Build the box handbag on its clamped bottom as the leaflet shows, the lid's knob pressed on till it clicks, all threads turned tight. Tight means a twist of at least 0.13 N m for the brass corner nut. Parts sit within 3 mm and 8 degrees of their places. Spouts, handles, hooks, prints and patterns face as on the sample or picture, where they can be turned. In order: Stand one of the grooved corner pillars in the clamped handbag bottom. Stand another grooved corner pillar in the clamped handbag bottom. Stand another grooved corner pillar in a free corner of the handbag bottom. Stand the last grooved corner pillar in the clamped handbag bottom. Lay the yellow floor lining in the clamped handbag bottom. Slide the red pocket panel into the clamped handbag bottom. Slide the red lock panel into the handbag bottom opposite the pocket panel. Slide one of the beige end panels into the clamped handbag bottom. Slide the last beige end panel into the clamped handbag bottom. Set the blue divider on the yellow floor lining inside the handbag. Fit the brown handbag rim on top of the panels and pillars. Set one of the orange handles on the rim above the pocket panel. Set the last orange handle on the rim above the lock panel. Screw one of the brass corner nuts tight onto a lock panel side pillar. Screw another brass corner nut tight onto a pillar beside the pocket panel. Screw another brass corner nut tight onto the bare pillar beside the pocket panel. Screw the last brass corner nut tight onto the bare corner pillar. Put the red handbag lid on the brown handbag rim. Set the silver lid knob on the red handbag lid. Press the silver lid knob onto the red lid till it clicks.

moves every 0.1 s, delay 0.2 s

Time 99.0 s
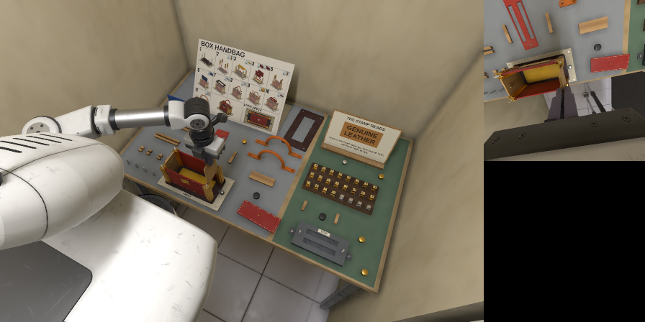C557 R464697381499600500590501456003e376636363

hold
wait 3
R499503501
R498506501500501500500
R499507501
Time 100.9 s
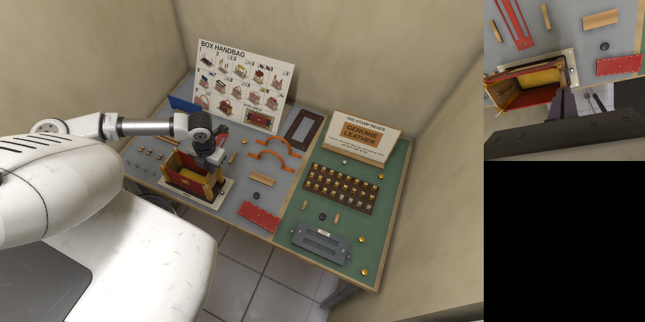C557 R464715382499600499590501455003e376644367

R500513500
R500509500
R500504500
hold
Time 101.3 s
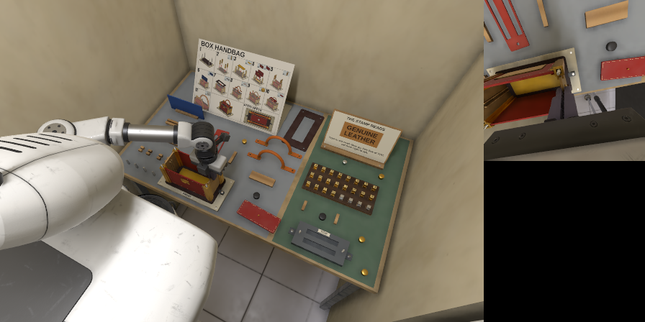C557 R464723382499600499590501455003e377647368

hold
R500501500500500500513
hold
hold
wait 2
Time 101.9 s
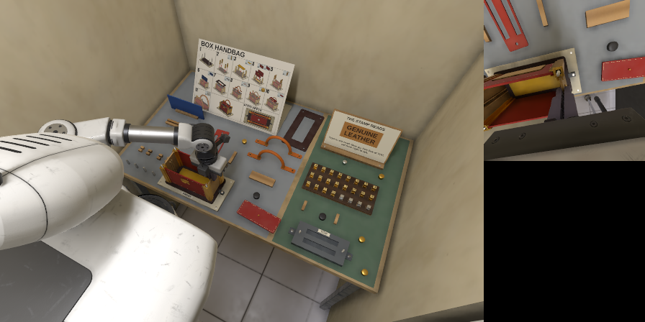C557 R464723382499600500590501455005e377647369

hold
hold
hold
R500490500
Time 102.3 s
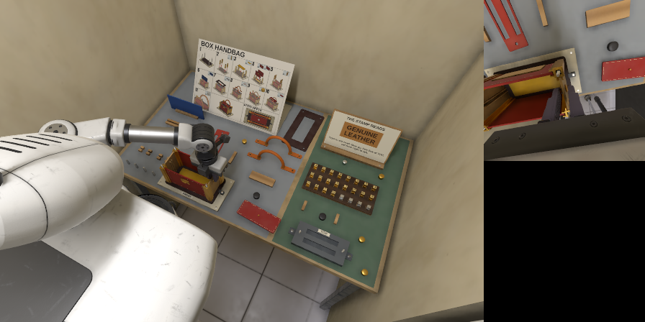C557 R464724382499600500590501455016e377647369

R499480501500501500506e498494495
R497478506500503500500
R494483514500506500500
R489492528500512500500
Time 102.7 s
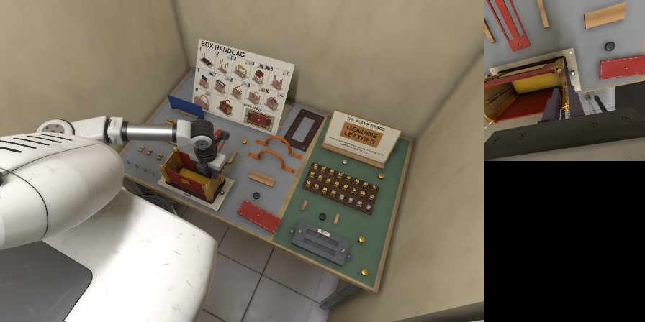C557 R464719382499600500589501455016e377646368

R484499540500518500500
R480503550500523500500
R478503556500525500500
R477503559500526500500
